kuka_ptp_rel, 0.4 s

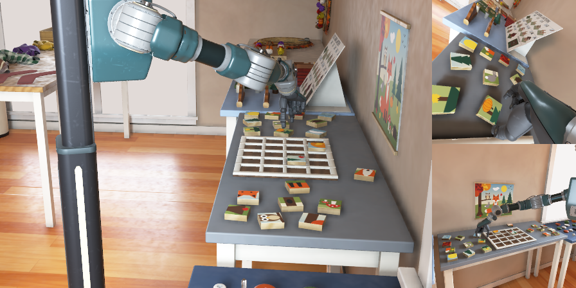R joints 68 -7 -86 48 60 -44 15, 622 238 52, 0 0 -100, 69 72 0, 41, tips 15 8 124, 15 85 126, 6 44 74, -10 40 66, -21 39 60. Torso joints 733. Base. Camera -128 -1526 589, 26 92 -31, 96 -27 0

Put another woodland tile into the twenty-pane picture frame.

PTP_REL {A1 -0.56, A2 -0.55, A3 0.11, A4 -1.50, A5 0.43, A6 0.73, A7 -1.40}
GRIP(40.9)
